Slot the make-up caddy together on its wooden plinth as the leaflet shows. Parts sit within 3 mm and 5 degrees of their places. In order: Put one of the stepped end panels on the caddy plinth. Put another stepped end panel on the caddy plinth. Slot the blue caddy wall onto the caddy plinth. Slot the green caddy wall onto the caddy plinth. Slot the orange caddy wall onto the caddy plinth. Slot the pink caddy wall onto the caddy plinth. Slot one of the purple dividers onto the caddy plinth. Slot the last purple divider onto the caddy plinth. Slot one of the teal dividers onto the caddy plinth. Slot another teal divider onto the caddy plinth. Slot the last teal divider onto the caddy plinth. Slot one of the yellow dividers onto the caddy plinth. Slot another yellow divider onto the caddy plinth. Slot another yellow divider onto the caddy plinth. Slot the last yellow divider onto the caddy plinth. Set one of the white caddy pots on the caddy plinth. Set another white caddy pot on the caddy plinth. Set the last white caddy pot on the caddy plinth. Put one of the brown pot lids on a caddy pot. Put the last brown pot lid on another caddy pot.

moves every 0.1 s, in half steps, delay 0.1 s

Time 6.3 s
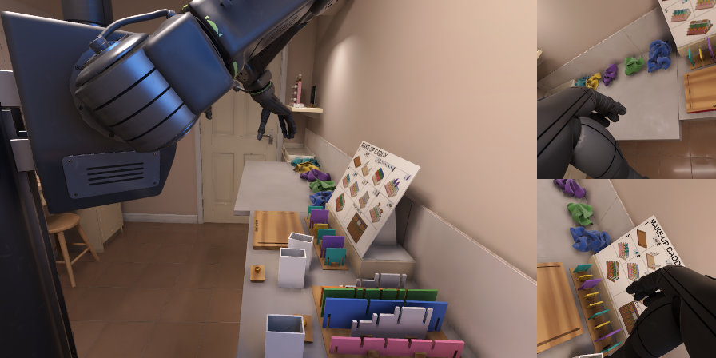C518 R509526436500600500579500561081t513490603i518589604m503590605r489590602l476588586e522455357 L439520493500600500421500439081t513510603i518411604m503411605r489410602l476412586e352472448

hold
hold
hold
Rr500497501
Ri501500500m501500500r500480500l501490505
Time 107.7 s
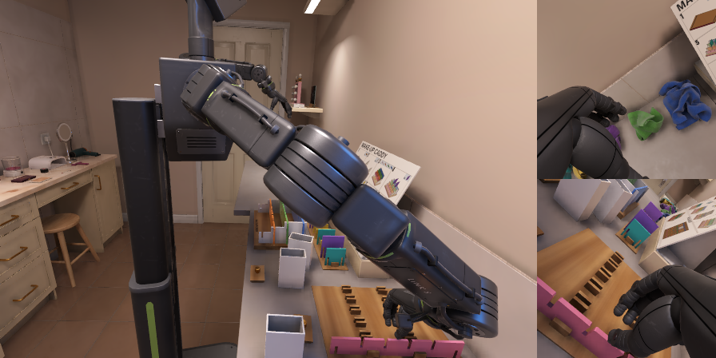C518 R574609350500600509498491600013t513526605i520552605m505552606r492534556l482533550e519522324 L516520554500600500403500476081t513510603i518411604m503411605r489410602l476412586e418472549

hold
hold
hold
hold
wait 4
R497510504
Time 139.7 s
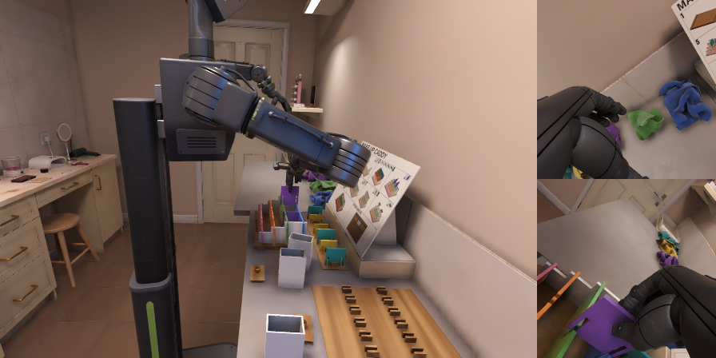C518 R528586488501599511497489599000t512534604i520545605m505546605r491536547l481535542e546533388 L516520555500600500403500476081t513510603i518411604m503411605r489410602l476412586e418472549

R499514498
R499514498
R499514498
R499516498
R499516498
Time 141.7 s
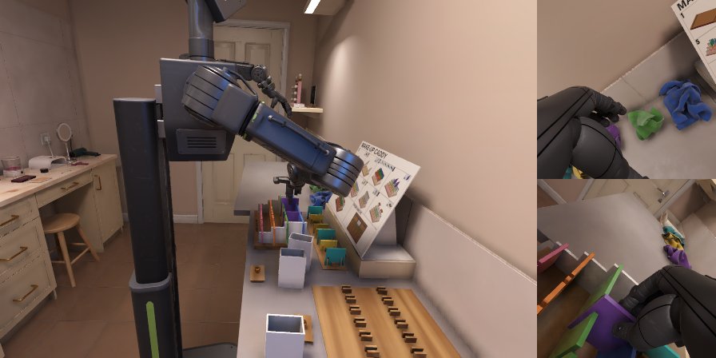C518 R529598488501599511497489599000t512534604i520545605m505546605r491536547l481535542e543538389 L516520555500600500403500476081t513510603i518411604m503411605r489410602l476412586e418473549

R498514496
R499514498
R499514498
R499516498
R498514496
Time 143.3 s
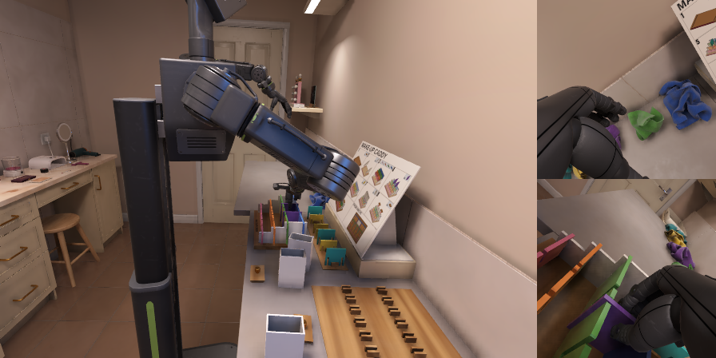C518 R529603488501599511497489599003t512531605i520547606m505547605r491536547l481535542e542541389 L516520555500600500403500476081t513510603i518411604m503411605r489410602l476412586e418473549

R498482496t500496500i499505500m500505500r500500501l500500501
R500464496t500496500r500498505l501498504
R505450482501500497500i500503500r500499504l500499503
R515444460499500494500r500499505l501499505
R529454429499500489500r500499504
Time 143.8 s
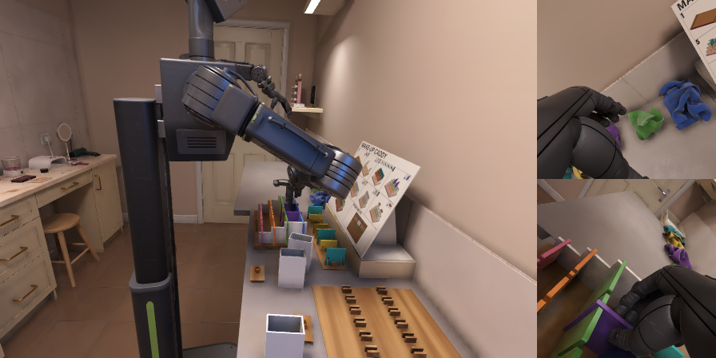C518 R529599487501599511497489599012t512527605i520552605m505552605r491535550l482534545e543539388 L516520555500600500403500476081t513510603i518411604m503411605r489410602l476412586e418473549

R545466402498500486500r500499504l501499503e515458409
R551484383499500483500r500500502e506460395
R555494377499500483500l500500501
R554504375499500483500
R556510374499500483500r500500501
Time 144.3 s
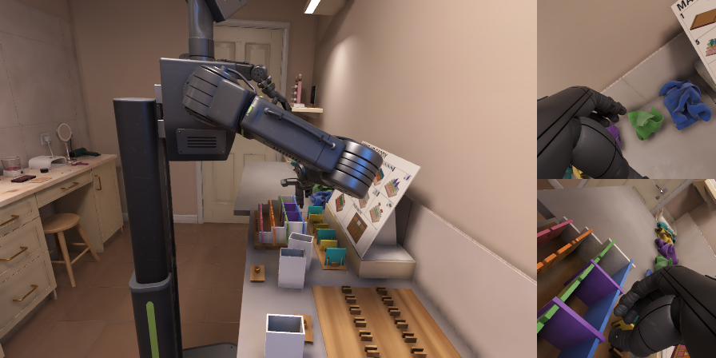C518 R539592468511599510496490599013t512527605i520552605m505553605r491534555l482533549e546531369 L516520555500600500403500476081t513510603i518411604m503411605r489410602l476412586e418472549

R554516375498498481500
R555520377498498481500
R555524377500500482500
R554530380499500483500
R550536389499500483500
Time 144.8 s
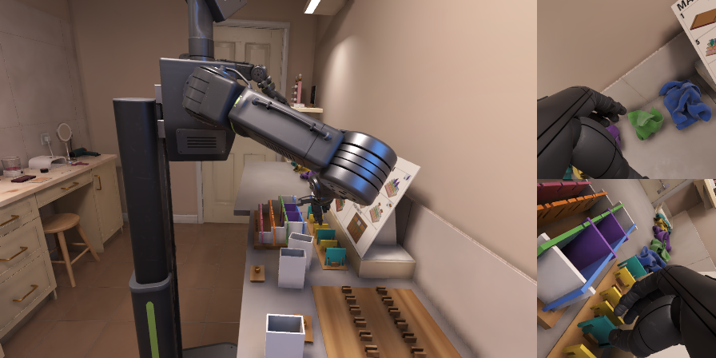C518 R552596442524596510494491599013t512527605i520552605m505553605r491534556l482533550e539525346 L516520555500600500403500476081t513510603i518411604m503411605r489410602l476412586e418472549

R542538405498500486500
R530538433499500489500
R518534458
R508522479
R502512490
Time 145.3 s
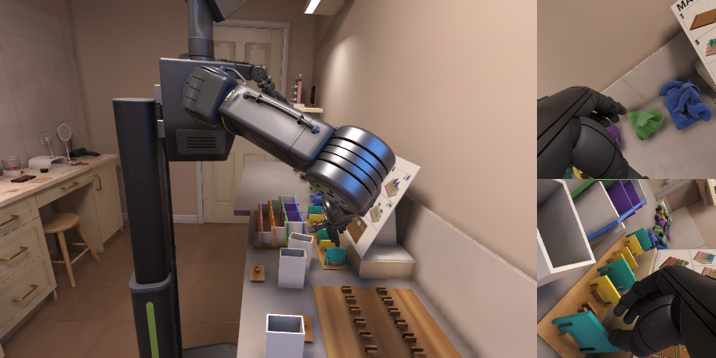C518 R561604423533594510493492599013t512527605i520552605m505553605r491534556l482533550e533523336 L516520555500600500403500476081t513510603i518411604m503411605r489410602l476412586e418472549

hold
hold
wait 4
R498498501
hold
hold
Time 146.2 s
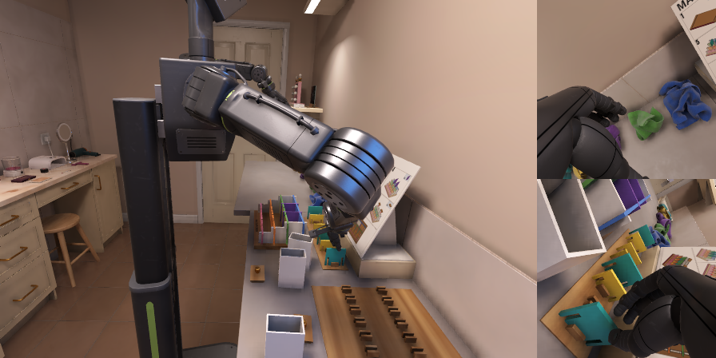C518 R561605423534594510493492599013t512527605i520552605m505553605r491534556l482533550e533523336 L516520555500600500403500476081t513510603i518411604m503411605r489410602l476412586e418472549

hold
R499512498
R499524498499500498500
R499530498
R497526499t500503500i500497500m500497500
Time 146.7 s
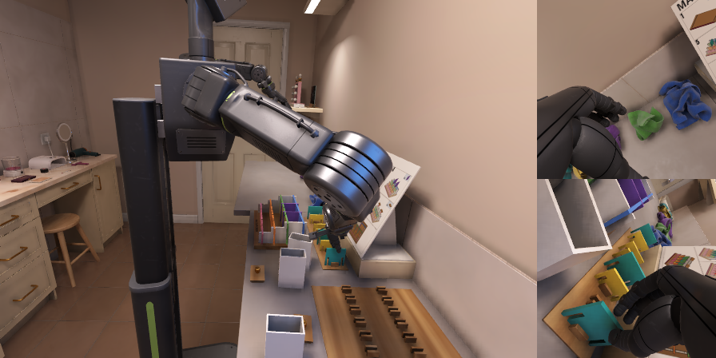C518 R561608423534594510493492599013t512527605i520552605m505553605r491534556l482533550e533525337 L516520555500600500403500476081t513510603i518411604m503411605r489410602l476412586e418472549

R497518499t500505500i500495500m500495500
Rt500505500i500494500m500495500
Rt500505500i500494500m500495500
Rt500505500i500494500m500495500
Rt500501500i500498500m500499500
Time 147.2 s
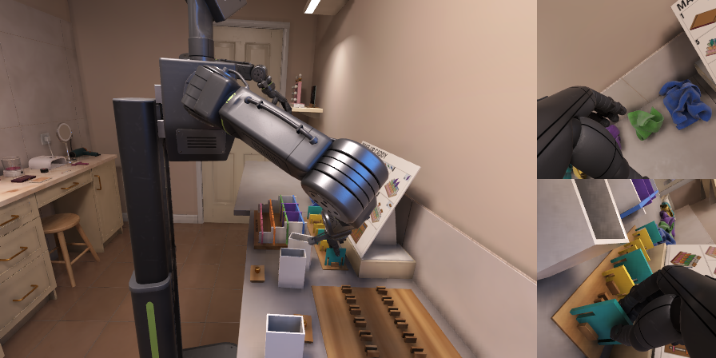C518 R561610423534593510493492599003t512531605i520546606m505547606r491534556l482533550e532527338 L516520555500600500403500476081t513510603i518411604m503411605r489410602l476412586e418472549

Rt502514495i498493497m500495497r500500499
Rt504526487i496488493m499489493r500500497l501500498
R499498498t505534480i496485491m499486491
R499484498t505532481i496484491l501500498
R497464499t505531482i496481491m500484491r500500498l501500498
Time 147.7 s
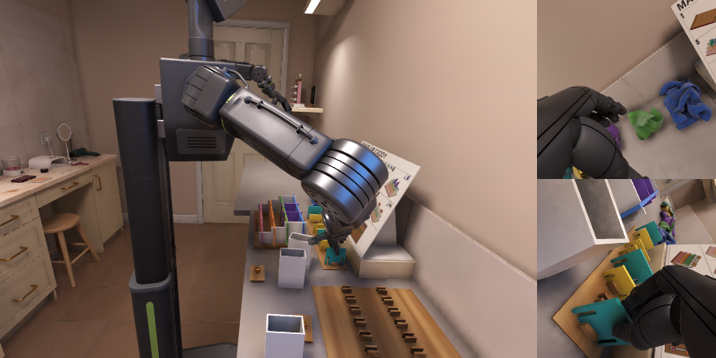C518 R561610423534593509493492599000t512534604i519546606m504546605r491534553l482533548e532527338 L516520555500600500403500476081t513510603i518411604m503411605r489410602l476412586e418472549

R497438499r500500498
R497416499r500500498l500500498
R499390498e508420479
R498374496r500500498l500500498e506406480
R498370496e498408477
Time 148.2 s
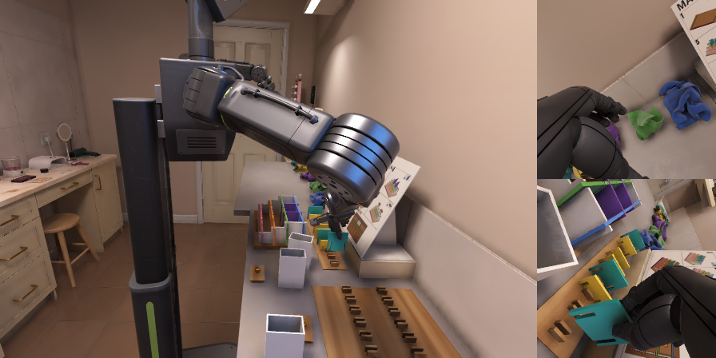C518 R561594423535593510493492599000t512534604i521545606m504546605r492534551l482533545e533518335 L516520555500600500403500476081t513510603i518411604m503411605r489410602l476412586e418473549

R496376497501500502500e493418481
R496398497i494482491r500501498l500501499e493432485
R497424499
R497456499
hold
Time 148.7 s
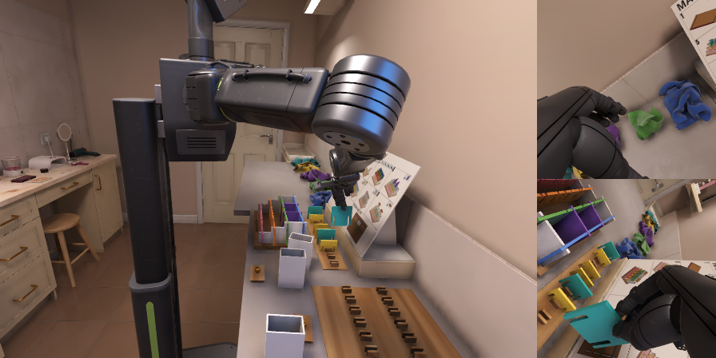C518 R561572423534593510493492599000t512541602i519541605m504541603r492535548l482534544e532502330 L516520555500600500403500476081t513510603i518411604m503411605r489410602l476412586e418473549

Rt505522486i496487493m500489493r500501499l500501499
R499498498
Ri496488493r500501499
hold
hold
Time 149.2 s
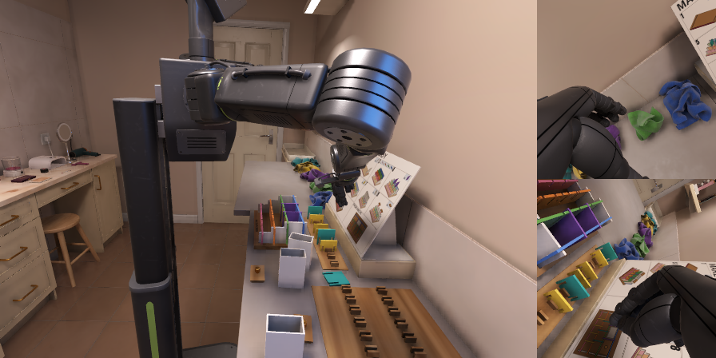C518 R561571423534594510493492599000t513542601i520540604m505541603r492536547l482535543e531500330 L516520555500600500403500476081t513510603i518411604m503411605r489410602l476412586e418473549

Rt504522487i496489494r500501500
Rt502514492i498493497m499494496r500501498l500501499
Rt501508495i499496498m499497498l500500499
R497512495499500503500t500500499i500501501m500503501r500499500
R499526487498498505500t499480503i501517503m501517503r500497503l501497502
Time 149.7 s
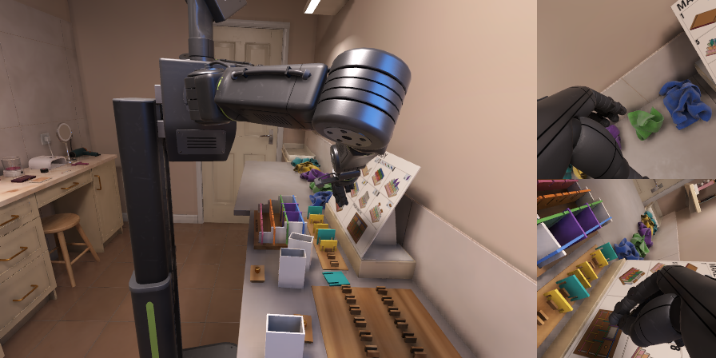C518 R561571423534594510493492599000t513543600i521541605m504542603r492536546l481535542e532500330 L516520555500600500403500476081t513510603i518411604m503411605r489410602l476412586e418473549

R499542483496498511500t499468504i501529502m500525503r500498509l501498508
R499550478494496511500t498465503i500528501m500525502e509510509
R498556477493496514500i499518499m501518500l500500505e506524508
R498558477493496514500t500489500r500500502e505528506
R496560478493496514500i499502499r500500501l500500501e506528508
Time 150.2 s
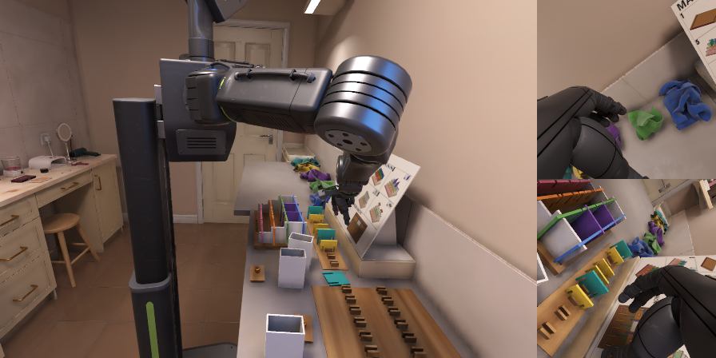C518 R561582419525597507491495600054t511506604i521573606m505573606r492534555l482533550e533503332 L516520555500600500403500476081t513510603i518411604m503411605r489410602l476412586e418473549

R496560478493496514500t501499500e507530510
R498560477493496514500e503536507
R498560477493496514500t501501500i499500499e503534507
R498560477493496512500e506534513
R498560477493496512500m500499500e507532515
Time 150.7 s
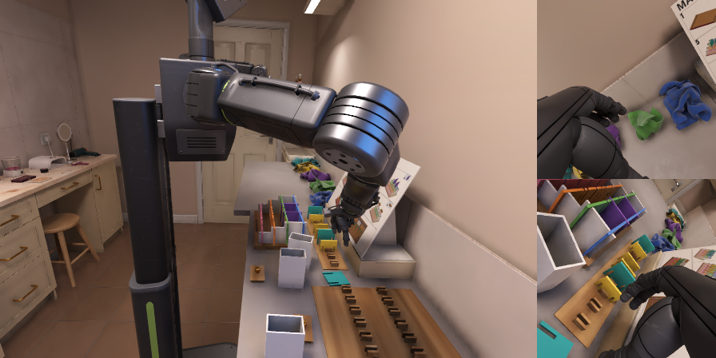C518 R560594414515599503489499599056t512505604i520573605m505574606r492534555l482533550e534509333 L516520555500600500403500476081t513510603i518411604m503411605r489410602l476412586e418473549

R498560477493496512500e507530515
R496560478493496514500
R496560478493496514500
R497558479494496511500
R498552481495498509500
